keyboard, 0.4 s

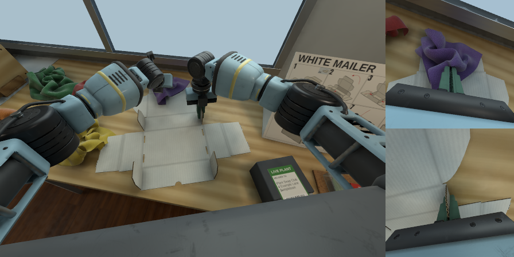R 33 480 414, 2 99 -15, 99 0 14, 2. L -131 443 562, 4 74 68, 100 -1 -6, 4. Base. Camera 1282, 0 81 58, 100 0 0

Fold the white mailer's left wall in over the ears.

R> a29 r1 s48 x2 L> d4 r2 s2 x4
